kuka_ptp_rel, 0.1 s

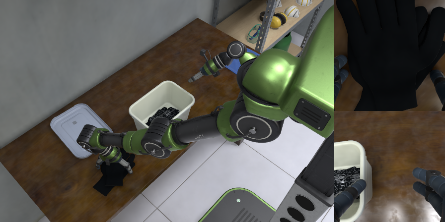R joints 1 -6 114 44 -78 80, 547 -150 200, 57 4 -82, -1 -100 -5, 69, tips 0 -44 146, 12 42 147, -12 43 146. L joints 20 38 29 9 -106 9, 549 372 16, 2 -3 -100, -86 -51 0, 124, tips 0 71 145, 12 -70 147, -12 -70 147. Torso joints 721. Camera -101 737 1303, 43 -45 -78, -72 -69 1

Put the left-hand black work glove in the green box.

R: GRIP(69.7)
